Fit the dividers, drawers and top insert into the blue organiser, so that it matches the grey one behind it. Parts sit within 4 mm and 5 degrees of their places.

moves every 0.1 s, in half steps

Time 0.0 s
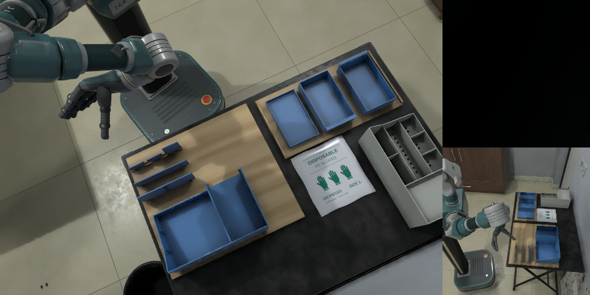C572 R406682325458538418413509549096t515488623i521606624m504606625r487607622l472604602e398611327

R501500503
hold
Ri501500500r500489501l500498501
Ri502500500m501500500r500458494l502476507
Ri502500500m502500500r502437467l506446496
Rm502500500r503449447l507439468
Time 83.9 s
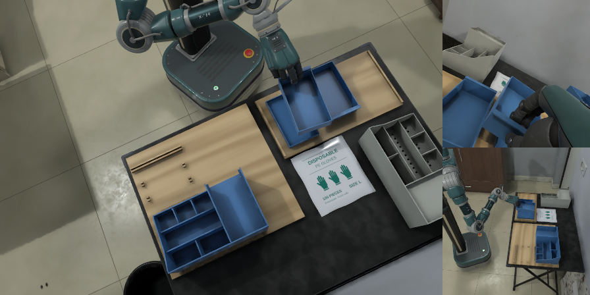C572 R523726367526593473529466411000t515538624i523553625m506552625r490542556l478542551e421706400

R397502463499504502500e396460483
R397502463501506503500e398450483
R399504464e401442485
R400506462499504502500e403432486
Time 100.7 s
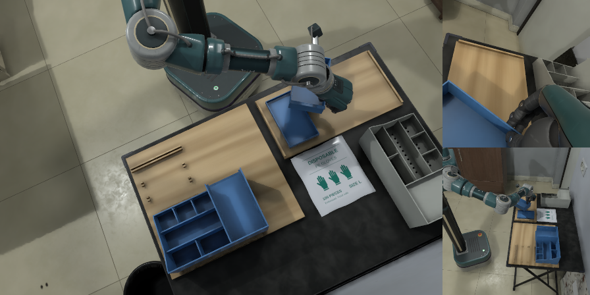C572 R544728351485599507597516484000t516540623i523553625m507551625r490542556l478541551e451654357

R433494485500552500500
R431496485500552500500t500517493r500501500
R431494485500550500500
R431494485500550500500
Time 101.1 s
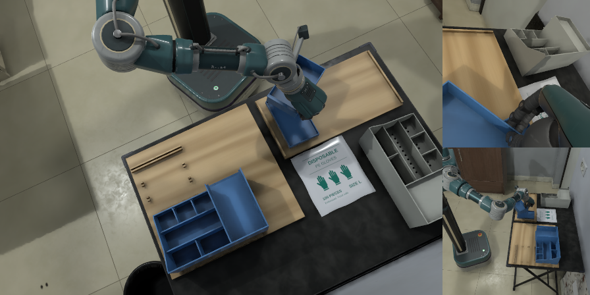C572 R529727347489599512585515449000t515540623i523553625m507551625r490543556l478541551e435652355

R431494485499552502500
R431496485499552502500
R433496485500550500500
R431496485500550500500
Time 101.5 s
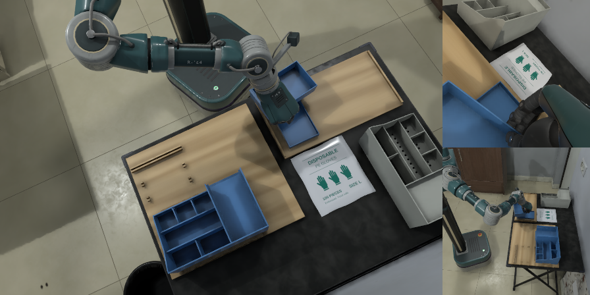C572 R514726343494599515559515421000t515540623i523553625m507551625r490543556l478541551e423652356

R431496485499550502500e456488506
R432496486499550502500
R432496486497550501500
R431498485497552501500
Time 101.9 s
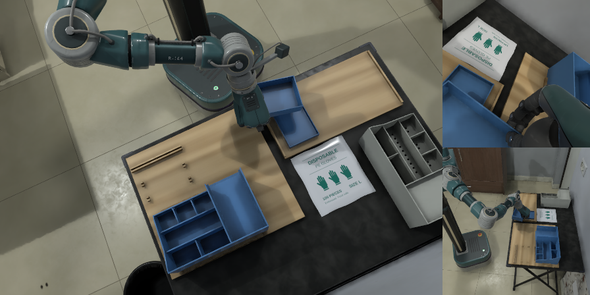C572 R499726340500599515526514404000t515540623i523553625m507551625r490543556l478541551e414650358

R431496485497552501500
R431496488499550502500
R432496486499550502500
R432498486497550501500
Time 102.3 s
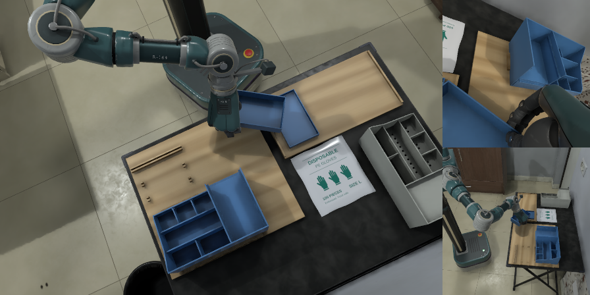C572 R486725336505599513492514401000t515540623i523553625m507551625r490543556l478541551e406648360

R432498486497550501500
R430496487497550501500
R432496486497550501500
R432496486497550501500e477486508
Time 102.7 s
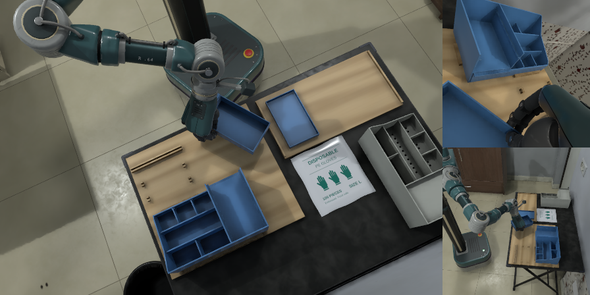C572 R469725332510599508452512413000t515540623i523553625m507551625r490543556l478541551e400646362

R431498488499550502500e477484508
R434498487497548501500e480484507
R439498487497546501500
R447498489497540501500
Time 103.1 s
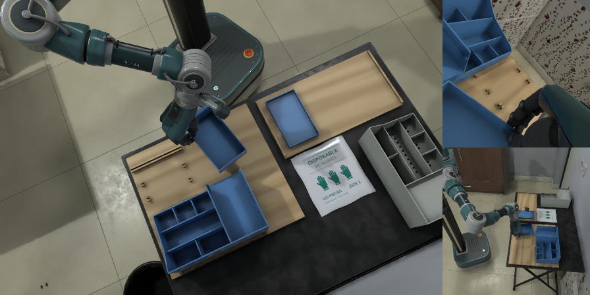C572 R455725329512599503425511435000t515540623i523553625m507551625r490543556l478541551e396643364

R461498493499528502500
R475498496500518500500
R488498501500510500500
R496498503
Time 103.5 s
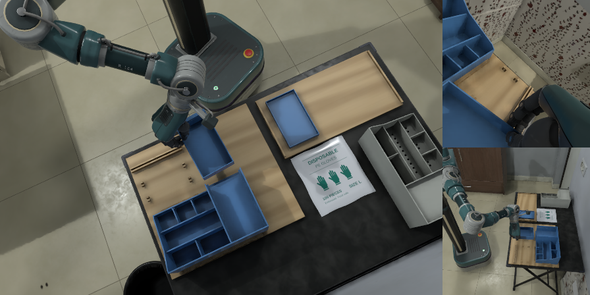C572 R451725328512599501417510445000t515540623i523553625m507551625r490543556l478541551e394642365

hold
Ri499493498m498491495l500500499
hold
R501498503498500499500
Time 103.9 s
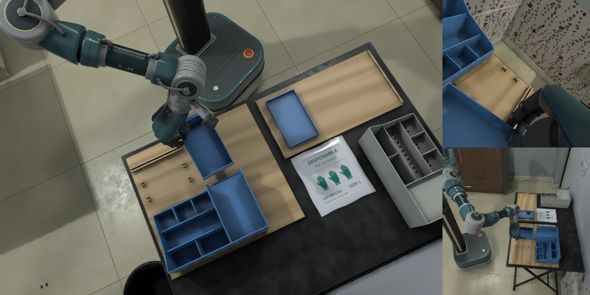C572 R451725328511599501417510445000t515540623i523553625m505551625r490543556l478541551e394642365

R502500501496498498500
R501502498496494498500
R501504494495492497500
R502506492493490496500
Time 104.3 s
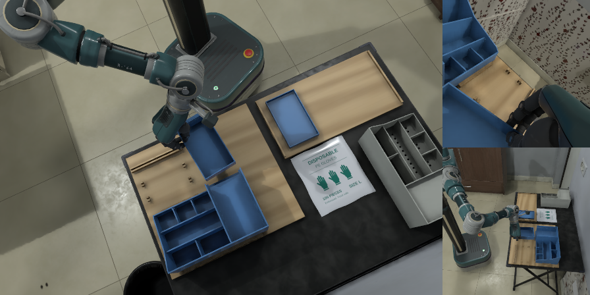C572 R451726326513599498420510441000t515540623i523553625m505551625r490543556l478541551e394642365

R504508493492490498500
R503506495492492498500
R502502496495494497500t499517494i499493497m501492496
R500500500
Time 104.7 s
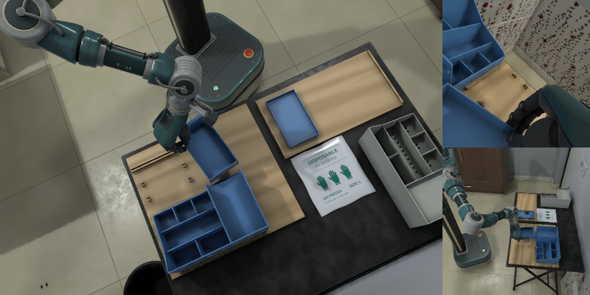C572 R452727324515599495424508436000t515540624i524552625m506551625r490543556l478541551e393642366

hold
hold
Rt500517493i498495498m498490495
R501498503500502500500
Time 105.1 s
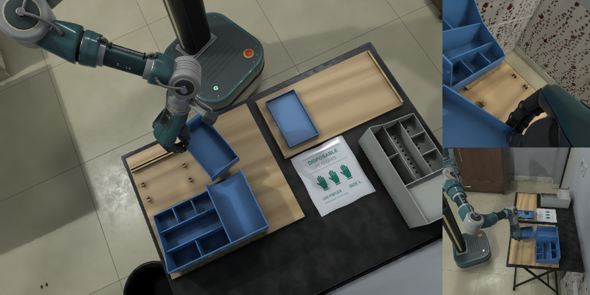C572 R452727324515599495424508436000t514540624i524553625m505552625r490543556l478541551e393642366

R501498503500504500500
R502498501502508501500i499493497m501491495
R500498500502510501500
R501498498
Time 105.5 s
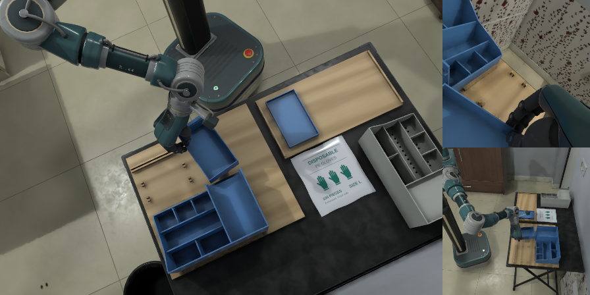C572 R452727324514599495420509441000t515540624i524552625m507552625r490543556l478541551e394643365

R503498495500504500500
R504498493500504500500
R504498493
R504498493500502500500
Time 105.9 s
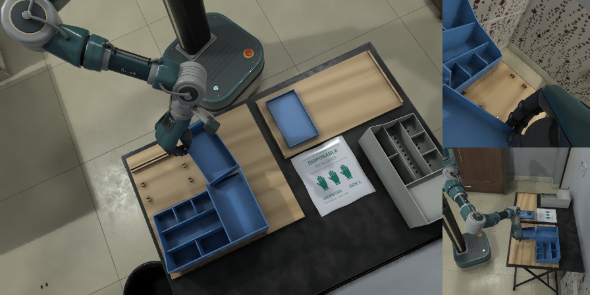C572 R452727322514599495419509442000t515540624i524552625m507552625r490543556l478541551e396644364

R505498496500506500500
R503498499500510500500
R501498503500510500500
R499498502500510500500
